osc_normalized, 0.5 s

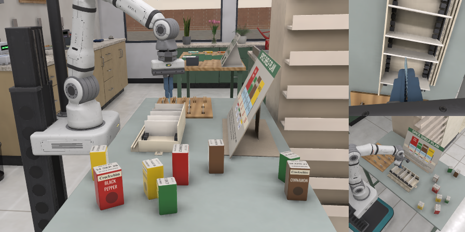R 433 -182 143, 1 1 -100, -98 -19 -1, 2. Base. Camera 509 -1327 418, -5 95 -30, 100 4 -2

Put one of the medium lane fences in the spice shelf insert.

[-0.286, -0.620, -0.020, -0.002, 0.003, 0.130, 1.00, 0.000, 0.000, 0.000]
